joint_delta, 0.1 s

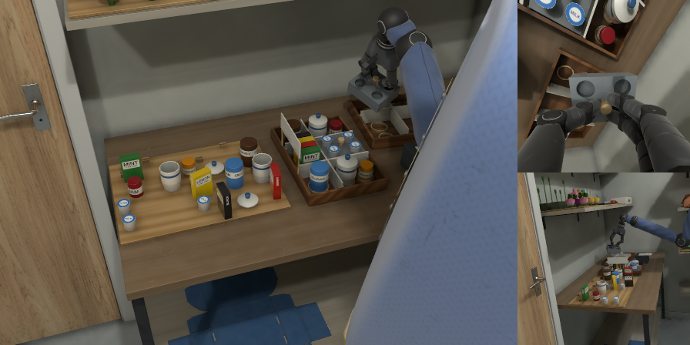R joints 11 17 48 99 -23 -92 -10, 606 -852 197, 26 -38 -89, 91 -20 35, 7, tips 0 -16 176, 15 13 178, -15 14 178. Torso joints 933. Base. Camera 2 521 1021, 48 -62 -63, -80 -60 -2

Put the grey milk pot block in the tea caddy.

R513510515481533458533493t500508497i500495498m500492497 B500500500
